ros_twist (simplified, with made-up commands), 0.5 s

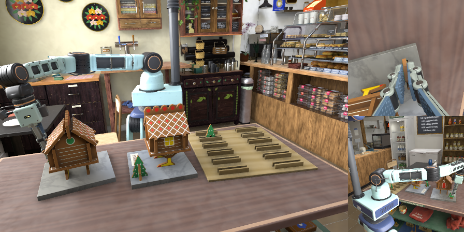R 551 -335 70, -6 16 -98, -93 -38 0, 7. Base. Camera 1284 114 427, -95 0 -31, 1 100 -4

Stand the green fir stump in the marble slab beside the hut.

twist: {linear: {x: 0.000, y: -0.001, z: -0.020}, angular: {x: 0.00, y: 0.00, z: 0.00}}
gripper: {position: 0.005}
cmd_vel: {linear: {x: 0.000, y: 0.000}, angular: {z: 0.000}}
